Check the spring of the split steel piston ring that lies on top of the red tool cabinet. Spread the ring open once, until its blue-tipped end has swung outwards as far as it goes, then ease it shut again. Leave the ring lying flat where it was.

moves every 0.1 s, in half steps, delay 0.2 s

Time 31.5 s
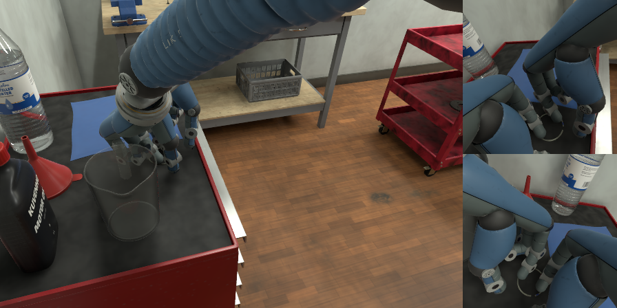C540 R470628412518595476403521509016t527544698i528602700m511570620r482565607e589515407 L464629396526596510581484444011t526456698i532403698m503434615r482435606e538502300

R504502488i493507500m499500500 Li494497500m499498502
Li495496501m499496504
L503502500i494494501m499498503
Li494493501m499496505
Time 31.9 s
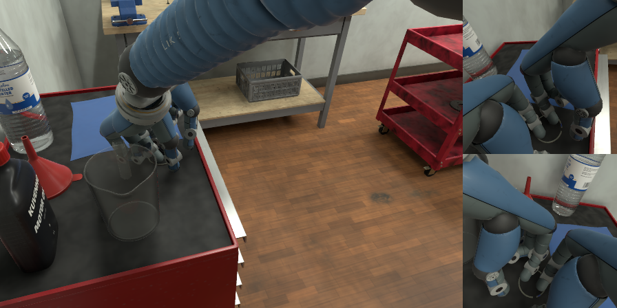C540 R470628411518595475403521509018t527544698i528605700m510570620r482565607e589515407 L464629396526596510581484443012t526456698i531402698m503434614r482435606e538503300

Li493492501m499498503
Ri494505499 Li493492501m498496504
Rm499500500 Li492491501m498498502
L502502497i492490501m498496504
R505500494i495504500 L502500497i491489502m498498503
R505496494i495504501m498500499 L502496497i491489502m498496504
R506492495i496504501 L504492495i491489501m498498502
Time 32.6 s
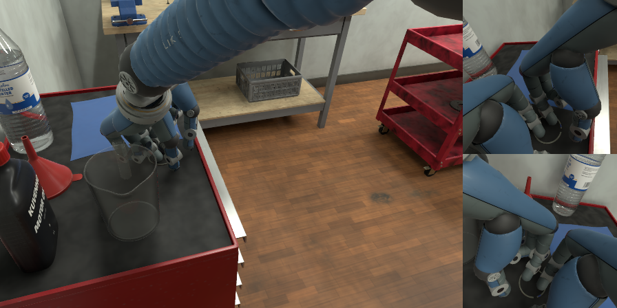C540 R470628411519595475403521509018t527544698i528606699m509570620r482565607e589515407 L464628397526596511581484443013t526455698i531398699m504434615r482435607e538503300

R506484495m497499499 L504486495m498496504
R505472496i497503500 L504474495m498498503
R512460501i500501500m497499500 L508464496m498497504
R529450512502502501500i505499500m496500500 L521458496i501506499m498498503
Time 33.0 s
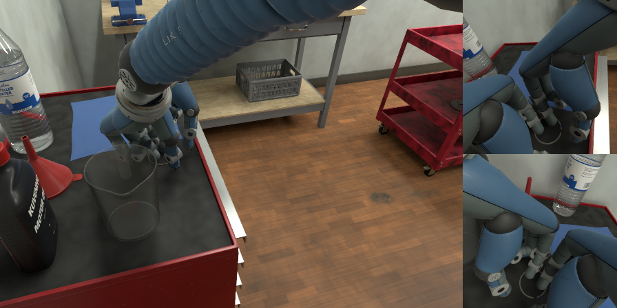C540 R470627410519595475403522509019t527544698i528607700m508570620r482565607e589514407 L464627397526596510581484443020t526456698i528385701m504434615r482435606e538501300

R550448520503502502500i506499500 L535456497499500502500i507511499m499496505
R564450528503504502500i505499500m497500500 L544460498i507512499m499498502
R565452530m497500500 L548462499498498503500i506509499m500496504
R557458528502504501500 L546462499i503506499m500498502
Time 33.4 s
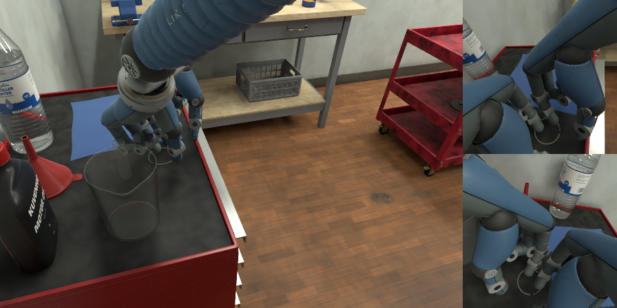C540 R475619413517596476403520511018t527544698i535605700m504570620r482565607e594501410 L468621396526596511581484444019t526456698i534388701m502434616r482435607e541493299

R543468520 L543466500499500502500m500497503
R527480511m499500500 L533470500499500502500m500499502
R512488501501500498500 L524478498
L515486496r499500500
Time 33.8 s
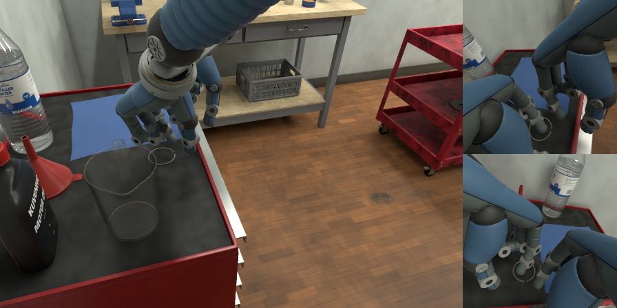C540 R483614417515596477403519513017t527544698i537605700m503570620r482565607e600491414 L475615397524597510582486444018t526456698i538392700m502432617r482435607e547485301

hold
hold
hold
hold
